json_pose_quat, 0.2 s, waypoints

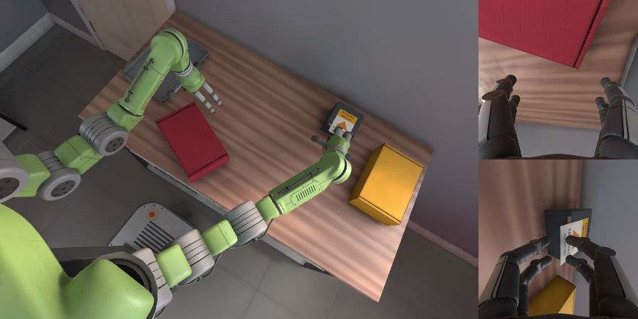R 794 -430 80, 77 4 -64, 64 3 77, 24, tips 18 -20 146, 18 20 147, -18 20 146, -18 -19 146. L 613 61 135, 17 -21 -96, 17 97 -18, 126, tips 18 74 146, 18 -74 147, -18 -74 146, -18 74 146. Base. Camera 244 -286 947, 29 12 -95, 56 -82 7
{"right": {"position": [0.794, -0.430, 0.080], "rotation": [0.292, 0.623, 0.657, 0.308], "gripper": 0.024, "thumb": [0.018, -0.020, 0.146], "index": [0.018, 0.020, 0.147], "middle": [-0.018, 0.020, 0.146], "ring": [-0.018, -0.019, 0.146]}, "left": {"position": [0.613, 0.061, 0.135], "rotation": [0.094, 0.078, 0.988, -0.097], "gripper": 0.126, "thumb": [0.018, 0.074, 0.146], "index": [0.018, -0.074, 0.147], "middle": [-0.018, -0.074, 0.146], "ring": [-0.018, 0.074, 0.146]}, "base": [0.000, 0.000, 0.000]}

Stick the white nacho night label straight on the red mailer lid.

{"right": {"position": [0.812, -0.429, 0.079], "rotation": [0.293, 0.623, 0.657, 0.308], "thumb": [0.018, -0.019, 0.146], "index": [0.018, 0.021, 0.146], "middle": [-0.018, 0.020, 0.147], "ring": [-0.018, -0.020, 0.146]}, "left": {"rotation": [0.094, 0.078, 0.988, -0.098], "thumb": [0.018, 0.074, 0.147]}}
